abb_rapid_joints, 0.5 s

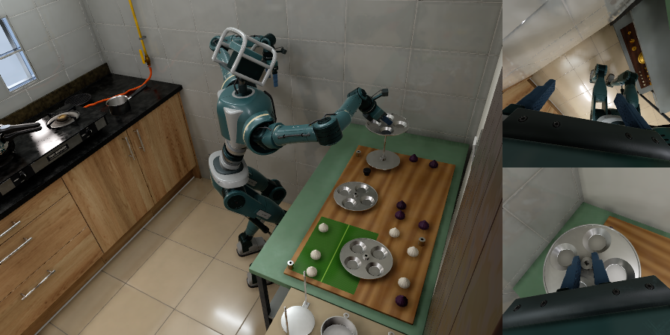R joints 128 53 -121 107 -108 59 62, 581 -272 235, 71 -4 -71, -5 -100 0, 21. L joints 13 116 21 133 132 -96 47, 251 299 267, 0 0 -100, 0 -100 0, 110. Torso joints 294. Base. Camera -265 -1489 1143, 15 78 -61, 95 -27 -12
T_ROB_R: MoveAbsJ [127.7,53.3,-121.0,106.6,-108.1,58.5,62.3], vmax, fine, tool0;
T_ROB_R: g_MoveTo 21.2;
T_ROB_L: MoveAbsJ [13.2,115.9,20.8,132.6,132.2,-95.7,46.6], vmax, fine, tool0;
T_ROB_L: g_MoveTo 110.0;
Set_torso [294.1];
Set_base [0.0,0.0,0.0];

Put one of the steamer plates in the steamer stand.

T_ROB_R: MoveAbsJ [122.1,53.7,-124.4,108.9,-117.6,53.9,69.7], vmax, fine, tool0;
T_ROB_R: g_MoveTo 0.0;
T_ROB_L: MoveAbsJ [13.2,115.9,20.9,132.5,132.3,-95.7,46.6], vmax, fine, tool0;
Set_base [-0.2,-0.1,0.0];
